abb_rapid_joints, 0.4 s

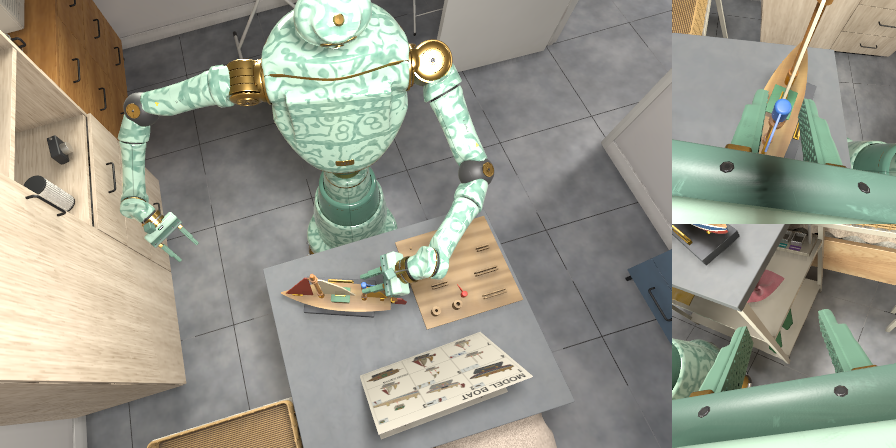R joints -20 84 -20 73 -27 57 -131, 354 -534 192, 55 56 -62, 71 -70 0, 62. L joints 58 25 -58 73 -102 73 -79, 534 30 286, 4 -79 -62, -100 -5 0, 30. Torso joints 480. Base. Camera 803 7 1414, -37 -4 -93, 7 100 -7
T_ROB_R: MoveAbsJ [-19.5,83.5,-19.8,73.3,-26.8,56.8,-130.8], vmax, fine, tool0;
T_ROB_R: g_MoveTo 62.2;
T_ROB_L: MoveAbsJ [57.9,25.2,-58.3,73.3,-101.8,73.3,-79.1], vmax, fine, tool0;
T_ROB_L: g_MoveTo 29.8;
Set_torso [479.7];
Set_base [0.0,0.0,0.0];

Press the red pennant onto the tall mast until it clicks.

T_ROB_R: MoveAbsJ [-19.7,83.6,-19.7,73.4,-26.6,56.7,-130.9], vmax, fine, tool0;
T_ROB_L: MoveAbsJ [51.8,38.3,-52.2,88.8,-102.8,71.1,-69.8], vmax, fine, tool0;
Set_base [0.0,-0.2,0.0];
